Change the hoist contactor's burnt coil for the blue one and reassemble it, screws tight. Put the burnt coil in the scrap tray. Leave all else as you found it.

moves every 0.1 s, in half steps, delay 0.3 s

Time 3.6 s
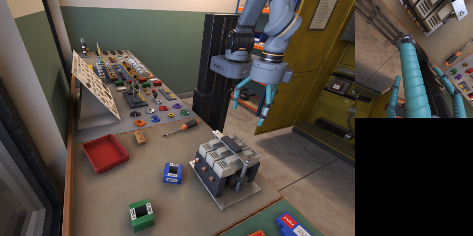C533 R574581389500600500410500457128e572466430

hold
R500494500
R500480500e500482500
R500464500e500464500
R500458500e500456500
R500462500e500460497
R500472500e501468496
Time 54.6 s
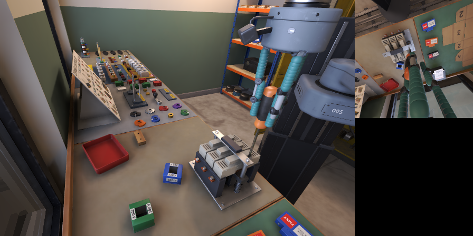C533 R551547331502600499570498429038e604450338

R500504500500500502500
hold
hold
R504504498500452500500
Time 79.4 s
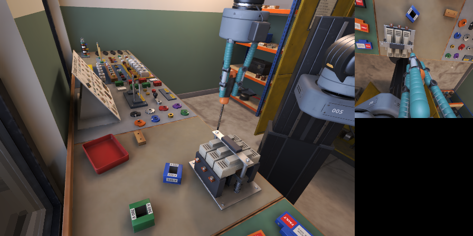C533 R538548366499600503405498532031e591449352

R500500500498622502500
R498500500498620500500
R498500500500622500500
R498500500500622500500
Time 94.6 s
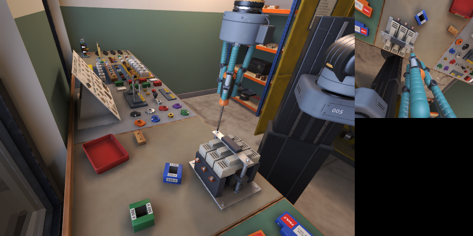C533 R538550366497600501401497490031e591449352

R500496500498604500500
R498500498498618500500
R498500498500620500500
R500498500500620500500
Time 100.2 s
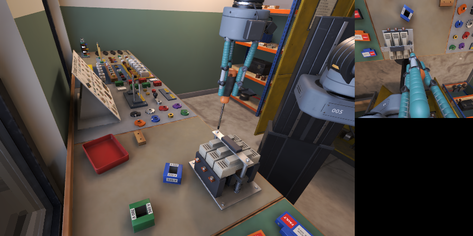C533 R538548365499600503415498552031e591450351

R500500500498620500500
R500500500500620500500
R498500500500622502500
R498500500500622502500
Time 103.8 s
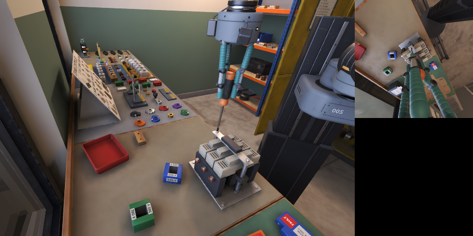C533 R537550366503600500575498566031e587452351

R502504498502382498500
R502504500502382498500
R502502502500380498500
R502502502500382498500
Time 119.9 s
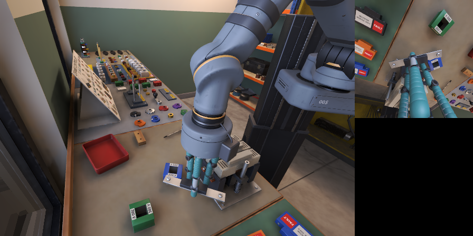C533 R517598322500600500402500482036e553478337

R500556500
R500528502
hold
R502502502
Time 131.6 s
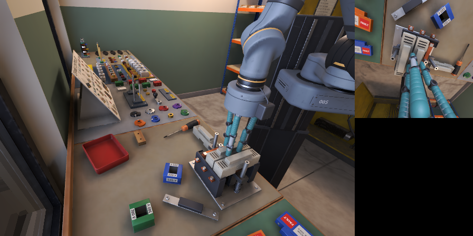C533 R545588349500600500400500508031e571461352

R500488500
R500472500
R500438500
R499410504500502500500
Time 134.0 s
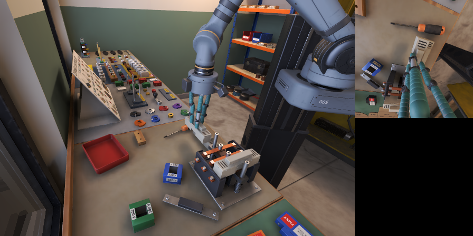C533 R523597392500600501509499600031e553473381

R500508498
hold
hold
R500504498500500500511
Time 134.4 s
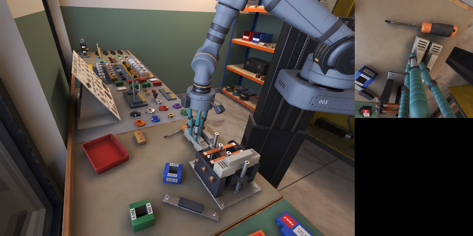C533 R523610392499600501508499600031e547482383

hold
hold
hold
R502486500
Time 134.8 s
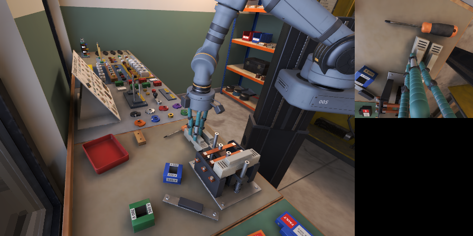C533 R523610392500600500508500600033e546482383

R500464500
R500438498500498500500
R503414496500496500500
R509410485500486500500
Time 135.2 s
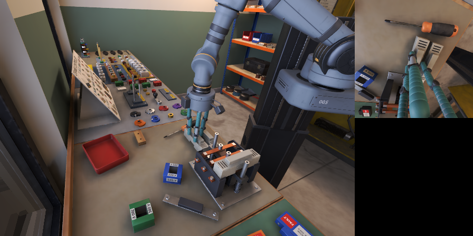C533 R524609392499600501508499600042e547482383

R518420465500470498500
R530440442500452498500
R539456423500434498500
R546466410500424498500
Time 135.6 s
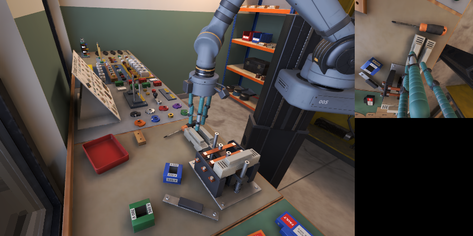C533 R524593391499600501504499600042e556470379

R547472404500418498500
R547474402500416498500
R549474405501418496500
R549474405500418498500
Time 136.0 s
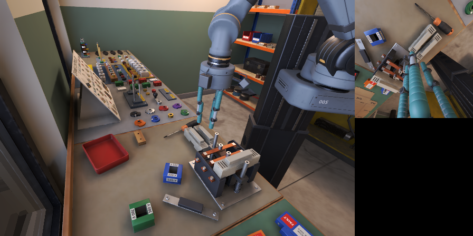C533 R532582376499600501460499592042e567461368

R548476407498420498500
R543486416498428498500
R534504431498440498500
R522520455498460498500
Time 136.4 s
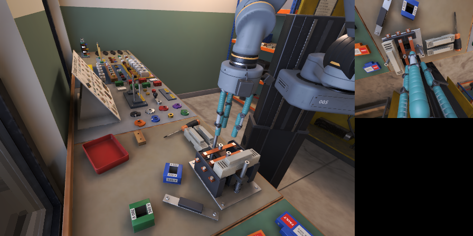C533 R542577355499600501414499551042e579456356

R510532479
R501528496498498500500
R498514502
hold
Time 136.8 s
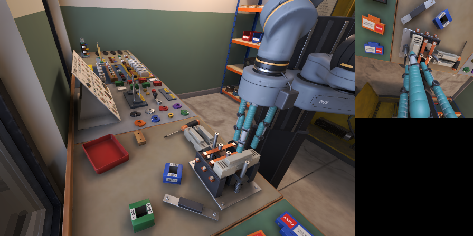C533 R550577341500600501400500509042e584455349

R500500500500500500500
hold
R500500500
R500510500
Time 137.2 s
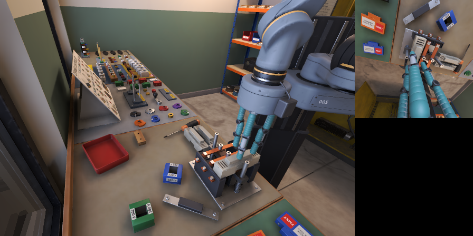C533 R550580340500600500400500508042e581457348

R502528500
R500536500
R500532500
R500520500
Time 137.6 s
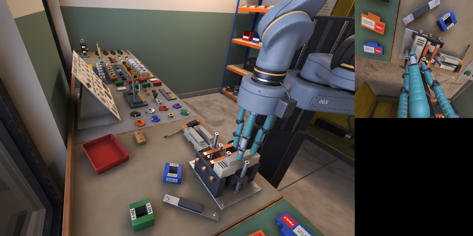C533 R550581340500600500400500508042e580458348

R500508500
hold
R500500500500500500472
hold
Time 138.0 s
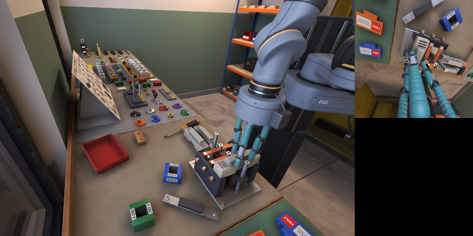C533 R550588340500600500400500508042e575461346

hold
hold
hold
hold
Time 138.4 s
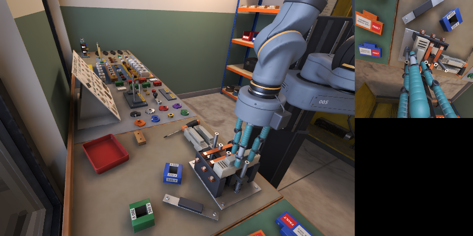C533 R550588340500600500400500508038e575461346

hold
hold
R500490500
R500474500
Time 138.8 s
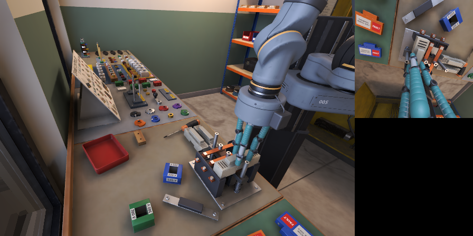C533 R550588340500600500400500508031e575461346

R500442500
R498412502500502500500
R490412512500510500500
R482430525500522500500
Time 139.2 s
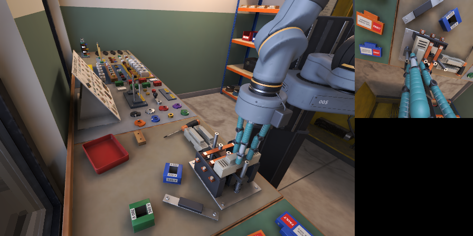C533 R550585340500600500400500508031e577460347

R464458545500542500500
R453482561500558500500
R443502574500568500500
R438512579500574500500
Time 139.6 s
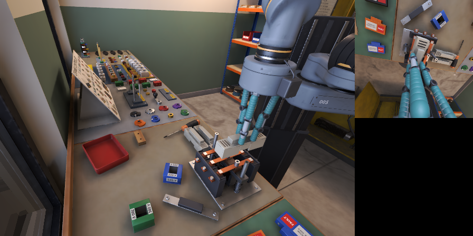C533 R548569342500600500401500516031e588453352

R435514582502578500500
R435514582502578502500
R438514581502578502500
R438516581500576502500
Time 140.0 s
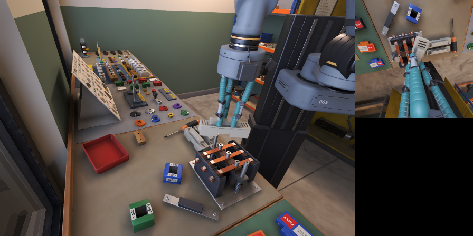C533 R537568357500600499420501560031e580454358

R441520575500572502500
R448528568500564502500
R461540552502550502500
R472554536502534502500
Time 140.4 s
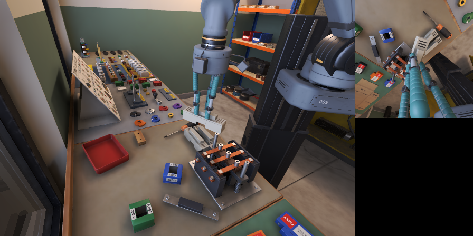C533 R523571374501600500466500594031e567459367

R485568518502518502500
R493578507500508502500
R498582500
R500584498e466556507
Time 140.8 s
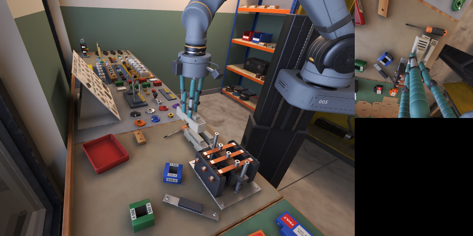C533 R514580386501600500504500600031e556466375

R500584498e473558504
R500580498e473556506
R502554498
R500528498
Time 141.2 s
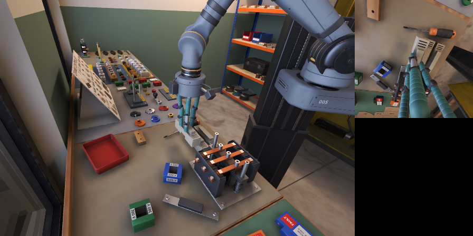C533 R513597387500600500508500600031e547477378

R500508500
hold
hold
R500502498500500500511
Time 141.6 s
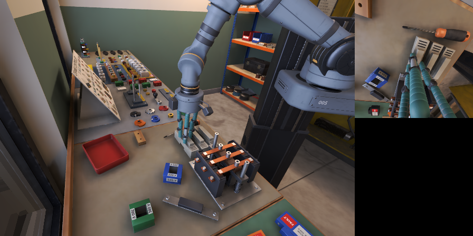C533 R513610387500600500508500600031e543486379

hold
hold
R500500500
hold
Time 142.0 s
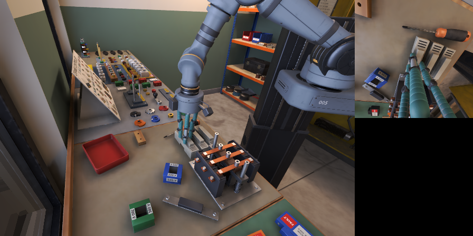C533 R513610387500600500508500600031e543486379

hold
R500488500
R500466500
R505442495500496500497
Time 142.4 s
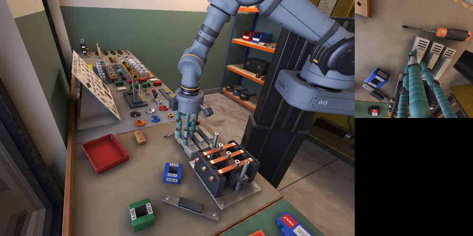C533 R513610387500600500508500600042e543486379

R514426486500490500500
R532424469500478498493
R549434451500466498500
R561446439500456498489
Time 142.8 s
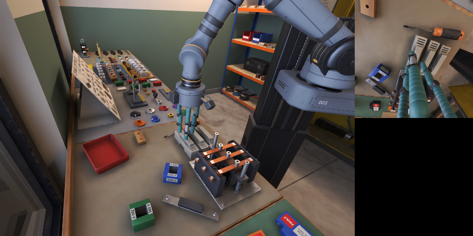C533 R514601386499600500506500600042e546481378

R566450434500452498500
R568452432500450498495
R568456432500452498500
R561470439500456498500
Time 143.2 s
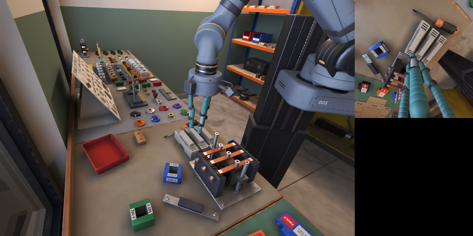C533 R524588376499600500479500598031e558468370

R549490449500464498500
R532510467500476498500
R513528486
R503528496498498498500
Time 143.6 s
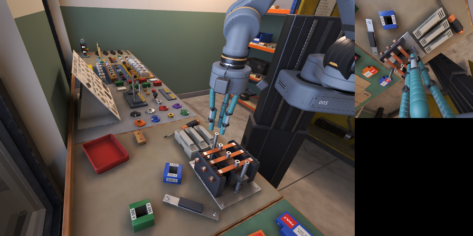C533 R538579362499600500448499586026e573459361

R500514500
R500502502
hold
R500500500
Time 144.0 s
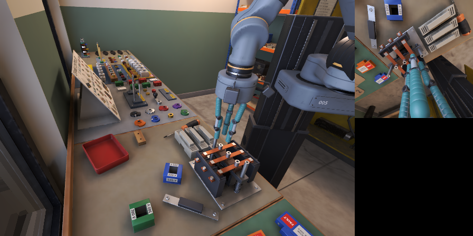C533 R541584359500600500442500581026e573461358

R498514500
R498540500
R498552500
R500548500
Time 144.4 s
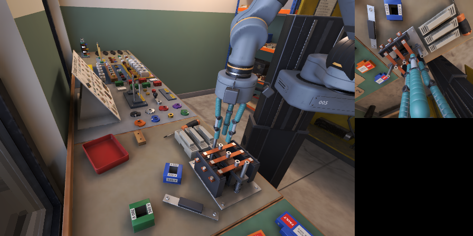C533 R541584359500600500442500581026e573461358

R500532500
R500514500
hold
R500500500
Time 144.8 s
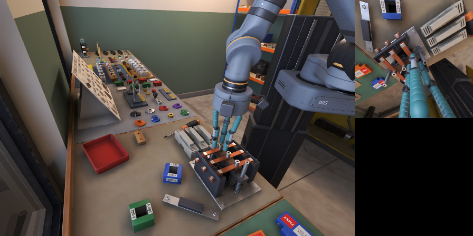C533 R540594360501600500442500581026e566466359

R500500500500500502474
hold
R500500500500500500500
hold
R500500500
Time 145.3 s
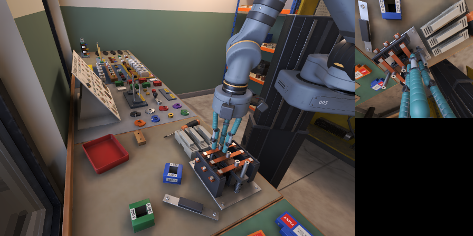C533 R540595360500600500442500582025e565468359

hold
hold
hold
R500488500
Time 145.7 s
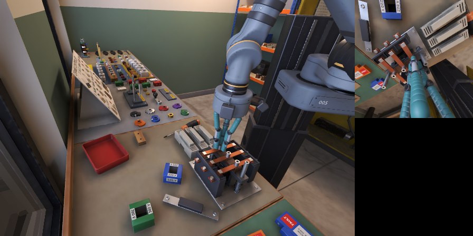C533 R540595359500600500442500581013e565467359

R500470500
R500436500
R500408500
R496400501
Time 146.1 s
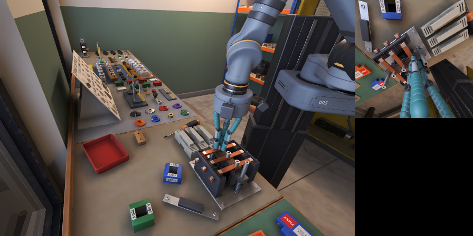C533 R540594359500600500442500582012e565467359

R489412504
R472448509
R453486514
R434524517
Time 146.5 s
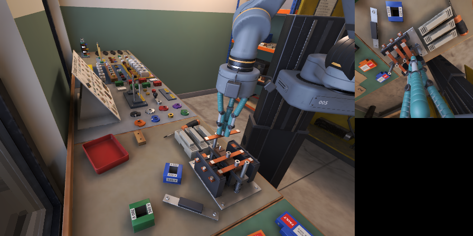C533 R540577359499600500442499581012e577457359

R421550521500498500500
R415566524
R415568524500498502500
R413568524
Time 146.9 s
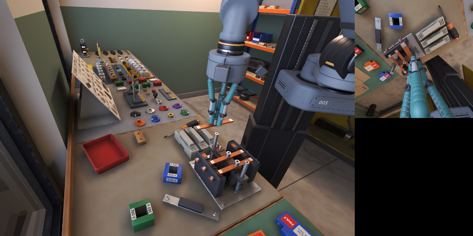C533 R531573362500600500442500581012e573458360

R413568524499498504500
R413568524
R415568524499498504500
R419568523
